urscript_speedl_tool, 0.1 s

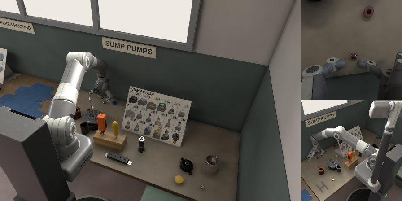R -323 981 1339, 0 100 -1, -82 1 57, 27, tips 0 -27 158, 30 125 157, 0 23 160, -30 123 159. Base. Camera 1029, 3 59 81, 100 -4 0

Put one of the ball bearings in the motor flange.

speedl(in_tool([-0.013, 0.016, 0.060, -0.03, -0.02, -0.01]), a=5)
rq_move(210)
set_thumb([0.000, 0.000, 0.000])
set_index([0.000, 0.000, 0.000])
set_middle([0.000, 0.000, 0.000])
set_ring([0.000, 0.000, 0.000])
set_base([0.000, 0.000, 0.00])
